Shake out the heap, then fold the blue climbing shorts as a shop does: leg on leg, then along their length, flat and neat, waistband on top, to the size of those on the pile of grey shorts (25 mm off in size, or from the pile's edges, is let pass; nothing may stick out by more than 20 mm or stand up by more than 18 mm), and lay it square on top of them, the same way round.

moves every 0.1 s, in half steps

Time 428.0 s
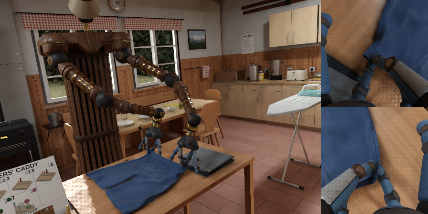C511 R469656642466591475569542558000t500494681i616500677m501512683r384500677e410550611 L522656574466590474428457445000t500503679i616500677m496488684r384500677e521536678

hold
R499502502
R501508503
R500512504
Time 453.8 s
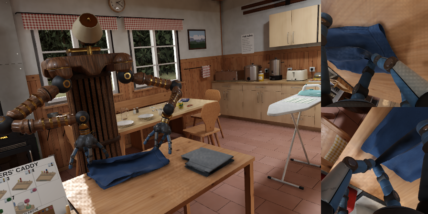C511 R378643593500600500555500417000t500489678i615500677m500508680r384500677e278566563 L483648638462588472555546570000t500503679i616500677m494488684r385500677e531557756

R491522514e496520514 L494514508496512494500
R490520511 L494514508498512495500
R491520509 L495512506496512494500
R491520509 L495512506497512492500
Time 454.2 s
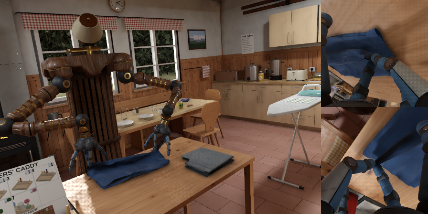C511 R376648596500600500555500417000t500489678i615500677m500508680r384500677e277569566 L482651640463589474563545563000t500503679i616500677m494488684r385500677e531557755

R491518509 L495510506497512492500
R492518507 L497510505496512494500
R495516506 L497510505498512495500
R495516506 L497510505498512495500
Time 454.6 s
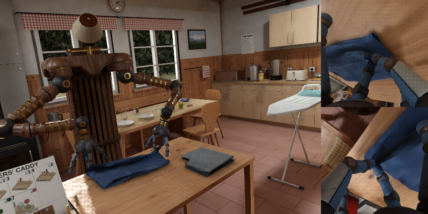C511 R375652597500600500555500417000t500489678i615500677m500508680r384500677e276571567 L482654641465590476571543556000t500503679i616500677m494488684r385500677e532557754

R495514506 L496510503496510494500
R496508505 L497506501497506496500
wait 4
L499498502
hold
hold
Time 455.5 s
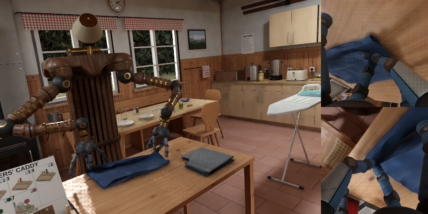C511 R375654598500600500555500417000t500489678i615500677m500508680r384500677e276572568 L482655641466591476574542553000t500503679i616500677m494488684r385500677e532557753

R496504505 L498502504
R495508506 L498504508
R494510508 L498506510
R493510510 L497504507
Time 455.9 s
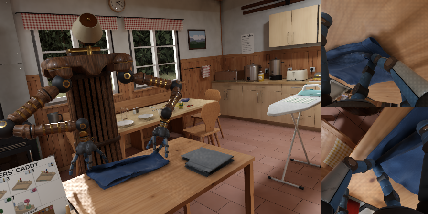C511 R374655599500600500555500417000t500489678i615500677m500508680r384500677e275572568 L482656642466591476574542553000t500503679i616500677m494488684r385500677e532557754

R493510510 L497504507
R494510508 L497506507
R494510508 L496506509
R493510510 L498506510
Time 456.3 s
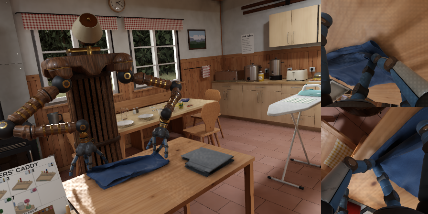C511 R373658600500600500555500417000t500489678i615500677m500508680r384500677e274573570 L481658643466591476574542553000t500503679i616500677m494488684r385500677e531558755

R493510510 L498506510
R494510508499498502500 L497504507
hold
R496502503500500500500 L499500502
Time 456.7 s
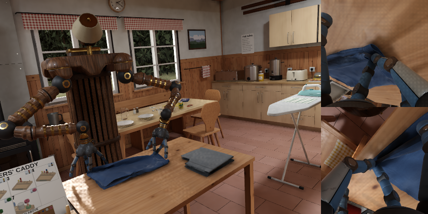C511 R372660602500600500556500417000t500489678i615500677m500508680r384500677e275574570 L481659645466591475574542553000t500503679i616500677m494488684r385500677e531559756

R497500501
hold
Rt500529478 L497498501498500499500t500467475
Rt500521485i507500497m500465470r494500497 Lt500478483i507500497m506544467r493500497
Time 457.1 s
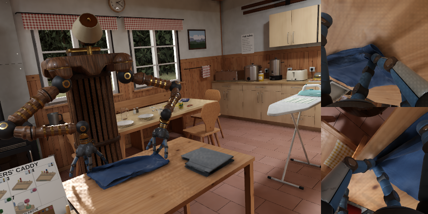C511 R372660602500600500556500417000t500489678i615500677m500508680r384500677e274574570 L481659645466591475574542553000t500503679i616500677m494488684r385500677e530559756

Rt500502495i520500489m500492489r480500489 L499498502t500503496i519500489m506515485r483500491
Rt500486500m500516498r478500487 Lt500520500i523500486m506487496r477500486
Rt500482502i520500487m500520499 Lt500523501i520500486m506479498r481500488
Rt500481504i515500489m499523502r486500489 Lt500524501i514500490m506480497r485500489
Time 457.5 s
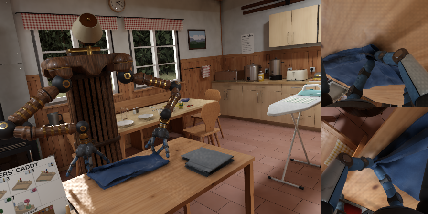C511 R372660602500600500556500417017t500479677i635500666m501516676r364500665e274574570 L481659645466591475574542553016t500518679i637500665m499482679r364500666e530559757

Rt500492502i511500491m499512502r490500492 Lt500511500i509500493m501488499r490500492
Rt500499501 Lt500503500m500499499
Rt500502500m500499501 Lt500498500
Ri503500497
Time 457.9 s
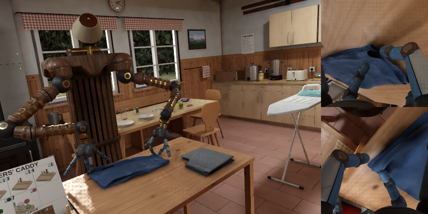C511 R372660602500600500556500417037t500472679i643500660m500528678r354500658e274574570 L481659645466591475574542553038t500529679i645500658m500471679r355500658e530559757

hold
Lt500499500
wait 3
Ri504500496
R499500502
hold
R499500502
Ri505500496
hold
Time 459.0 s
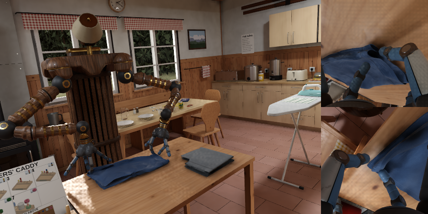C511 R372660602500600500556500417035t500472679i645500659m500527679r354500658e275575570 L481659645466591475574542553035t500527679i646500658m500472679r354500658e530559757

R499498502i503500497
R499486502 L503490504
R500474500 L507480508
R497470501 L509476509
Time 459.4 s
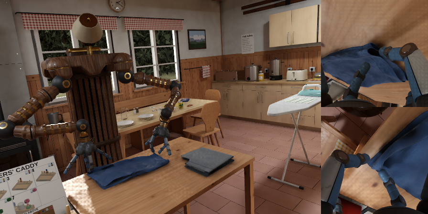C511 R372656602500600500556500417035t500472679i646500657m500527679r354500658e275574570 L482656645466591475574542553035t500527679i646500658m500472679r354500658e531557758

R497472501 L509478509
R497476501 L507476508
R499478502 L506476507
R500482500500492500500 L505476503504494500500
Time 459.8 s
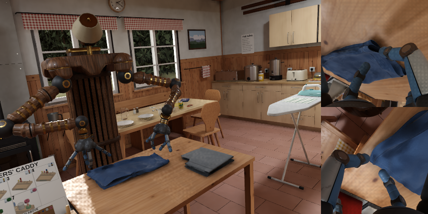C511 R372651602500600500557500418035t500472679i646500657m500527679r354500658e274572569 L484652647466591475573542553035t500527679i646500658m500472679r354500658e531553760

R498486499500482500500 L504474500509484500500
R497488496500478500500 L504472497509480500500
R496488494500478500500 L504472497509480500500
R494488493500478500500 L507472494509480500500
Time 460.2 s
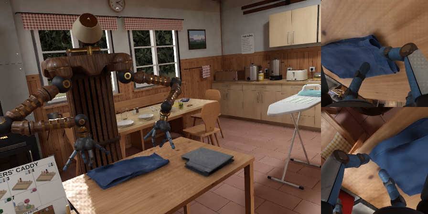C511 R372649601500600500569500428035t500472679i646500657m500527679r354500658e275567565 L486646646470592477564538567035t500527679i646500658m500472679r354500658e532551759

R493488492500478500500 L508472493509482500500
R493490492500478500500 L509472491508482502500
R494492490500478500500e500464482 L509472491510480502500
R494494490500478500500e503466484 L508472488511480501500
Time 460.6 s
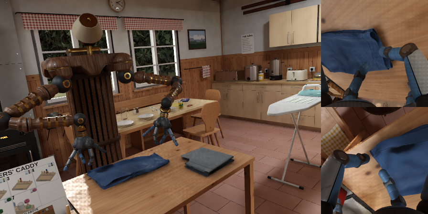C511 R371647599500600500581500441035t500472679i646500657m500527679r354500658e275560562 L488640644472594479553533578035t500527679i646500658m500472679r354500658e534548757

R494494490500478500500e501466485 L508474488509482500500
R494496490500478500500 L509476486509482500500
R495496491501478498500 L509476486509480500500
R494498490500476500500 L507478486509476500500e511486472
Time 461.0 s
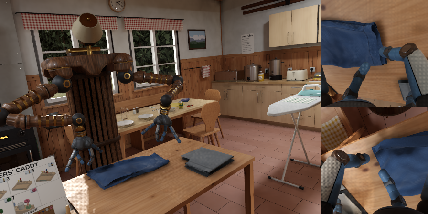C511 R370646596500600500590500456035t500472679i646500657m500527679r354500658e276553559 L490635641475595482540527588035t500527679i646500658m500472679r354500658e536546752

R494498493500472500500 L507478486510472498500
R494500493500472500500 L506480483511470496500
R494500493500472500500 L505480480508468497500
R494500493500472500500 L507480477508468497500
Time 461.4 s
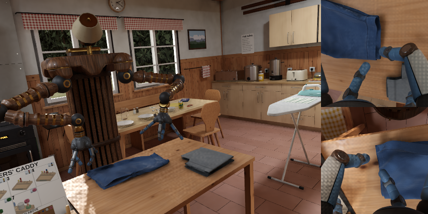C511 R369646594500600500597500477035t500472679i646500657m500527679r354500658e277546556 L492630637481597484518520596035t500527679i646500658m500472679r354500658e538543746

R494498493500472500500 L507482477510470498500
R494500493500472500500 L508482475511470496500
R494500493500470500500 L507482472511468496500
R494500493500470500500 L508482469508468497500
